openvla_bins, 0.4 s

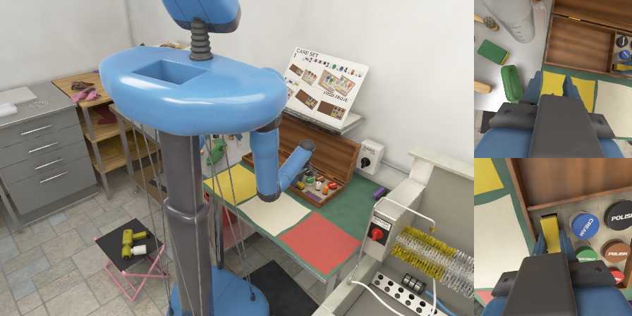R 298 122 1708, -10 76 64, 75 -37 56, 27. L -4 -116 1754, 42 48 77, 67 41 -62, 44. Base. Camera 1949, 0 -83 -56

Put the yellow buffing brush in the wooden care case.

128 130 130 128 128 128 59 128 128 128 128 128 128 121 128 128 128
